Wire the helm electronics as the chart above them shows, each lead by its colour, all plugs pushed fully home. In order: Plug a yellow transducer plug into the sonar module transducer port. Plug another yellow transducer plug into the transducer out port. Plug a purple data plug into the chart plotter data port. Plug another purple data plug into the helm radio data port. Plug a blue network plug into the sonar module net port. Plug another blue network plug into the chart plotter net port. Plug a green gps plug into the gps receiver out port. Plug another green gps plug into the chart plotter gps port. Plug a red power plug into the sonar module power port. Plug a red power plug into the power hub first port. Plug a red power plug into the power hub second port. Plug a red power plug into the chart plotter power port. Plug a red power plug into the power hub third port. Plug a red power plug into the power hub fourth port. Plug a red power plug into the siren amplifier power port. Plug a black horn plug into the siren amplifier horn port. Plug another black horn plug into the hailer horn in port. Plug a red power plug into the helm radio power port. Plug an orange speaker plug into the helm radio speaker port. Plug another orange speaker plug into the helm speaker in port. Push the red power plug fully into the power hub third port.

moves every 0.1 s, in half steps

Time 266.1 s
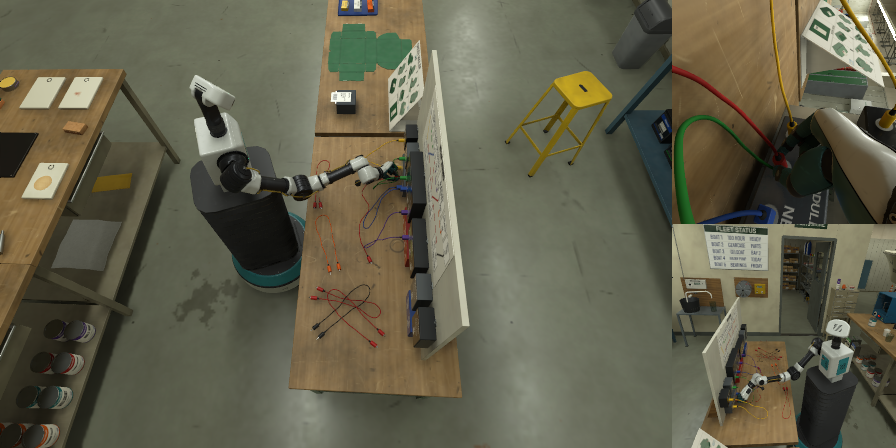C562 R560876512575565489514501599002t513536623i517560625m507545562r490543556l478542551e444844480

R498498501
R497498500
hold
hold
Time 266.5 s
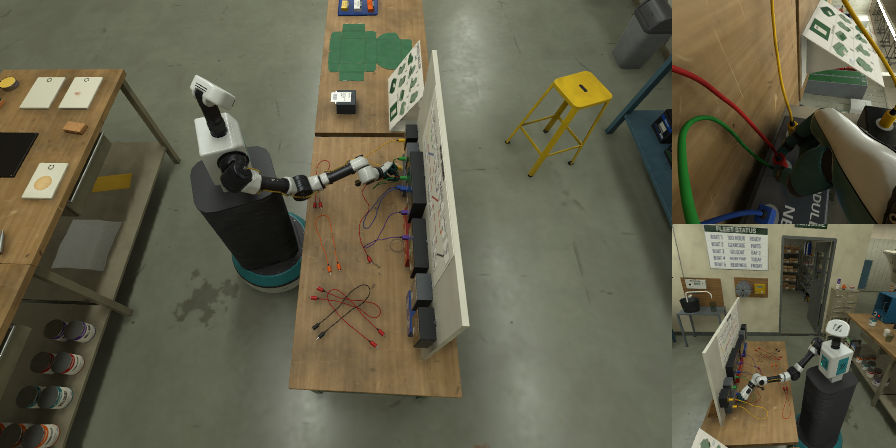C562 R560876512576565489514501599002t512536623i517560625m507545562r490543556l478542551e444845480

hold
R498496501
hold
R502494499501500504500
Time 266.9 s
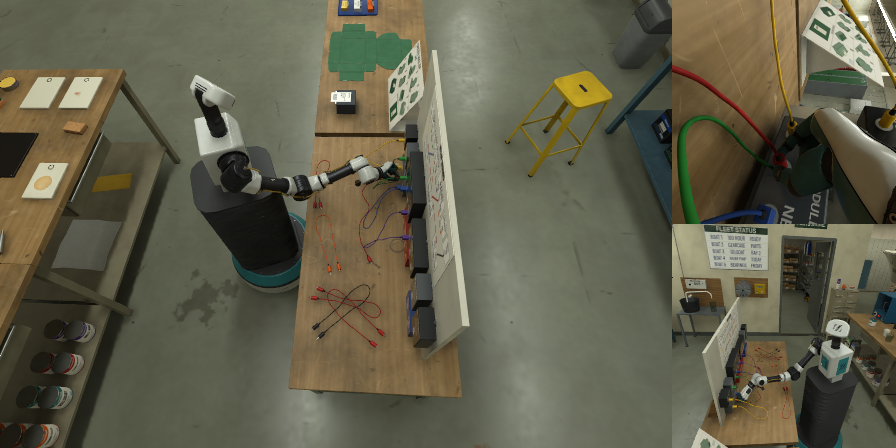C562 R560876512576564488514501599002t512536623i517560625m507545562r490543556l478542551e444845480

R504492499502500509500
R509492498
R510494497
R512496496500500500500
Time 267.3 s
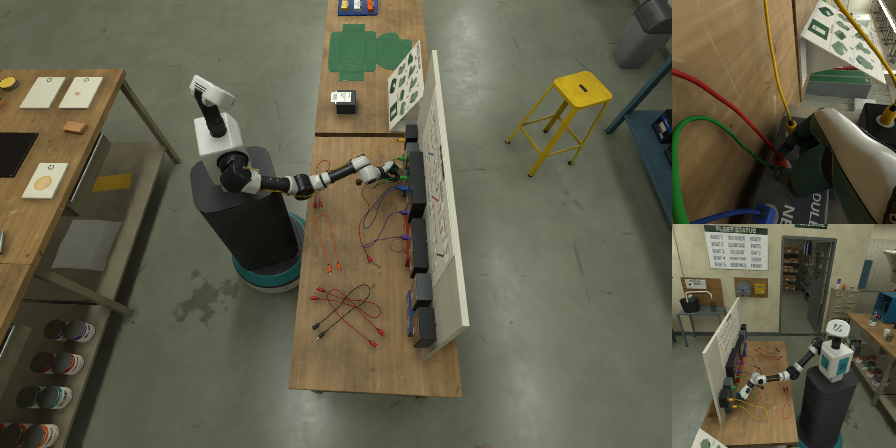C562 R560876512573568489514500599002t513536623i517560625m507545562r490543556l478542551e446843480

R515494496
R516494495
R517494496
R519494495
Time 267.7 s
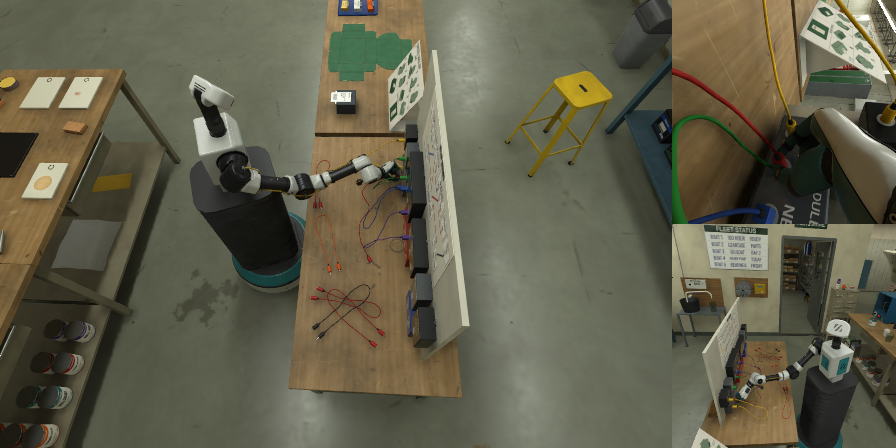C562 R561876512572568490514500599002t514536623i517560625m507545562r490543556l478542551e447841479

R521494494
R519496492
R519496492
R524496491
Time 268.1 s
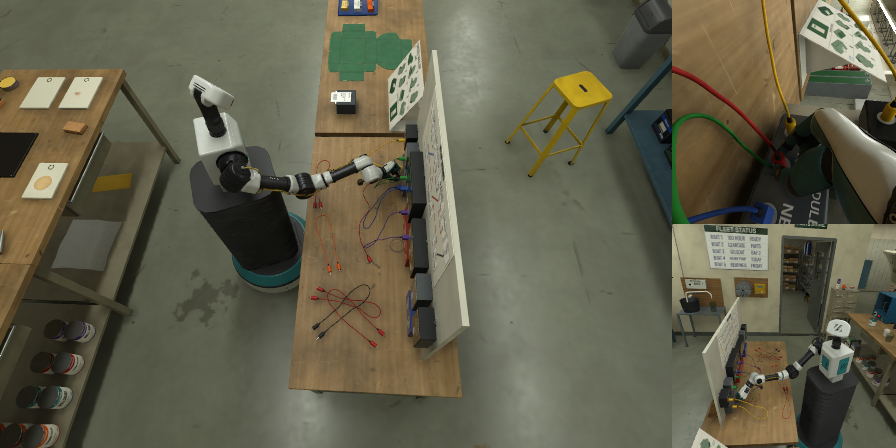C562 R562876512572569490514500599002t514536623i517560625m507545562r490543556l478542551e449840479

R527496492
R503502500500500500500
hold
R506502501t505534484i505465482
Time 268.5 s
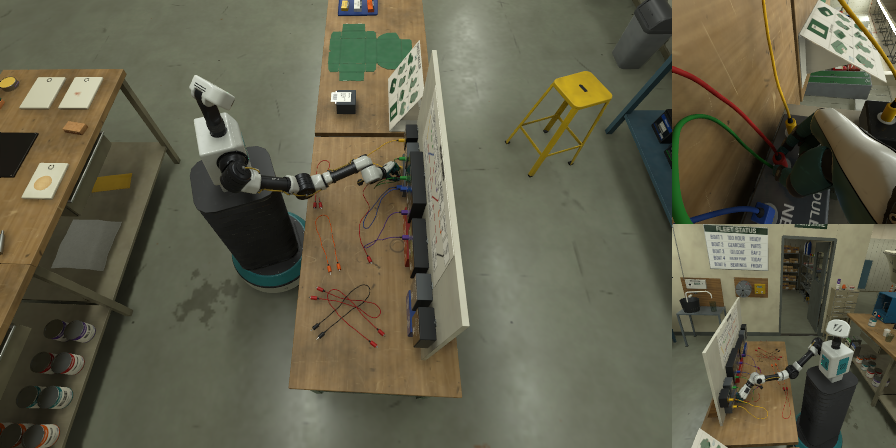C562 R562876512572569490513500599002t513536623i517560625m507545562r490543556l478542551e448841479

hold
hold
hold
R501498502
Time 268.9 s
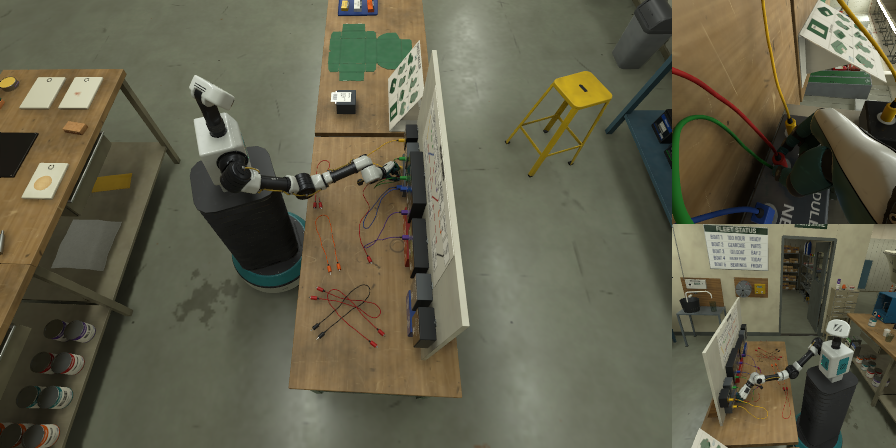C562 R562876512572569490514500599002t513536624i517560625m507545562r490543556l478542551e448840479

hold
hold
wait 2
R498496501
hold
